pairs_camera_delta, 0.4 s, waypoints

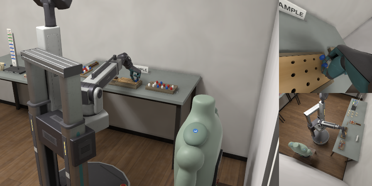R -32 -103 2345, -2 91 40, 93 -14 35, 0, tips 13 37 121, 20 62 122, 7 33 70, -8 29 65, -17 31 57. Base. Camera 1673, 2 -92 -40

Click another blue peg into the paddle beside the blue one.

position x=+13 y=-20 z=-15 rotation rx=-0.1 ry=+0.0 rz=+0.0 grip=+2 thumb thumb_x=+1 thumb_y=-7 thumb_z=+0 index index_x=+0 index_y=+5 index_z=+1 middle middle_x=+0 middle_y=+0 middle_z=+2 ring ring_x=+0 ring_y=+0 ring_z=+1 little little_x=+0 little_y=+0 little_z=+2 | base forward=+0 left=+0 turn_left=+0.0
